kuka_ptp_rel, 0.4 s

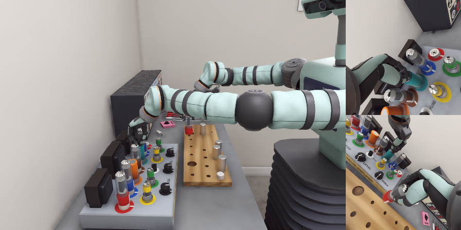R joints 75 52 -50 115 88 -113 107, 522 -124 183, 1 0 -100, 100 1 1, 23, tips 13 18 104, 18 54 106, 3 54 105. L joints 96 20 -76 43 91 -61 44, 697 -8 137, 1 -1 -100, -94 35 -1, 0, tips 12 -36 103, 18 -45 104, 4 -47 104. Torso joints 226. Base. Camera 538 686 494, 5 -94 -35, -100 -4 -3

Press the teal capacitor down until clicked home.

R: PTP_REL {A1 0.09, A2 0.26, A3 -0.01, A4 0.62, A5 0.25, A6 -0.28, A7 0.54}
R: GRIP(8.3)
L: PTP_REL {A1 0.85, A2 1.10, A3 0.30, A4 1.82, A5 0.31, A6 -1.40, A7 1.29}
L: GRIP(16.7)
L: SET_thumb({thumb_x 0.4, thumb_y 3.2, thumb_z 0.6})
L: SET_index({index_x -0.6, index_y -2.7, index_z 0.3})
L: SET_middle({middle_x 0.1, middle_y -1.2, middle_z 0.4})
